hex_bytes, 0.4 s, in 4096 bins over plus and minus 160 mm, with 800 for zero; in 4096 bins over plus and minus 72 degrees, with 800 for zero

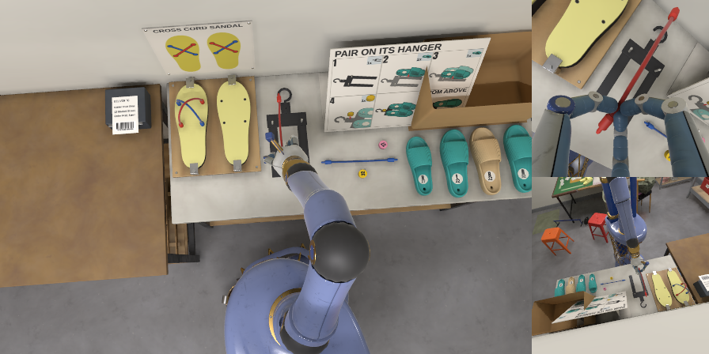R 45 1266 295, -12 88 45, 98 4 18, 3, tips 0 -13 133, 6 5 132, -7 4 132. Base. Camera 2160, -1 98 18, 100 1 0

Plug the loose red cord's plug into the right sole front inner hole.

9B665892389F8FC585FFF8007F281080C80C80D7E680D80F800800800
